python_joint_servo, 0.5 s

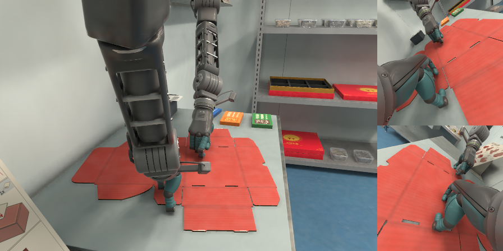R joints 5 37 -94 86 -30 -15 45, 76 -69 856, 0 0 -100, 25 97 0, 24, tips 17 19 106, 17 73 107, 6 44 74, -10 40 66. L joints 32 42 -119 80 31 12 -7, 154 162 858, 0 -11 -99, 0 99 -11, 28, tips 16 -17 107, 16 -76 107, 6 -44 75, -10 -40 66. Torso joints 708. Base. Camera 106 733 1254, 2 -94 -35, -100 -2 0
right.servo_j([0.091, 0.643, -1.633, 1.499, -0.529, -0.264, 0.792])
right.gripper.move(0.024)
right.move_thumb(0.017, 0.019, 0.106)
right.move_index(0.017, 0.073, 0.107)
right.move_middle(0.006, 0.044, 0.074)
right.move_ring(-0.010, 0.040, 0.066)
left.servo_j([0.561, 0.740, -2.074, 1.395, 0.537, 0.209, -0.126])
left.gripper.move(0.028)
left.move_thumb(0.016, -0.017, 0.107)
left.move_index(0.016, -0.076, 0.107)
left.move_middle(0.006, -0.044, 0.075)
left.move_ring(-0.010, -0.040, 0.066)
torso.move(0.708)
base.move(0.000, 0.000, 0.000)

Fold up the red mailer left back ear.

right.servo_j([0.071, 0.614, -1.610, 1.440, -0.555, -0.245, 0.799])
right.gripper.move(0.033)
right.move_thumb(0.019, 0.018, 0.109)
right.move_index(0.015, 0.088, 0.113)
left.servo_j([0.579, 0.794, -2.056, 1.505, 0.532, 0.151, -0.138])
left.gripper.move(0.027)
left.move_thumb(0.016, -0.018, 0.106)
left.move_index(0.016, -0.077, 0.107)
left.move_ring(-0.010, -0.040, 0.065)
torso.move(0.707)
